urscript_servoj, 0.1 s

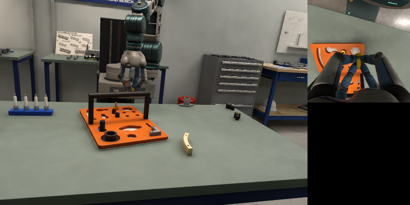R joints -64 90 -8 134 0 54 -85, 359 41 114, 0 1 -100, 50 86 0, 18, tips 0 -19 157, 19 0 157, 0 18 157, -19 0 157. Torso joints 591. Base. Camera 1326 -75 347, -93 21 -29, 19 98 9
servoj([-1.1147, 1.5681, -0.1361, 2.3474, -0.0081, 0.9345, -1.4893])
rq_move(226)
set_thumb([0.000, -0.019, 0.157])
set_index([0.019, 0.000, 0.157])
set_middle([0.000, 0.018, 0.157])
set_ring([-0.019, 0.000, 0.157])
set_torso([0.591])
set_base([0.000, 0.000, 0.0000])

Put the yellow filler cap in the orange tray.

servoj([-1.0798, 1.5640, -0.0579, 2.3818, 0.0066, 0.8155, -1.5349])
rq_move(249)
set_thumb([0.000, -0.005, 0.150])
set_index([-0.003, 0.000, 0.146])
set_middle([0.000, -0.002, 0.145])
set_ring([0.001, 0.000, 0.146])
